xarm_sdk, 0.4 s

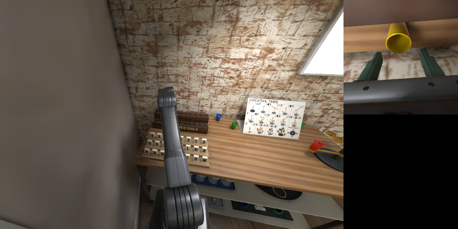R 866 163 874, 31 0 -95, 0 100 0, 66. Base. Head 9 36. Camera -80 14 1487, 80 12 -58, 15 -99 0
arm.set_servo_cartesian([865.6, 163.1, 874.3, 179.9, 18.1, -179.8])
arm.set_gripper_position(508)
base.move(0.0, 0.0, 0.0)
head.move(8.5, 35.5)

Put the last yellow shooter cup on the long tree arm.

arm.set_servo_cartesian([859.6, 161.4, 843.5, 179.9, 18.0, -179.9])
arm.set_gripper_position(446)
base.move(0.0, -0.1, 0.0)
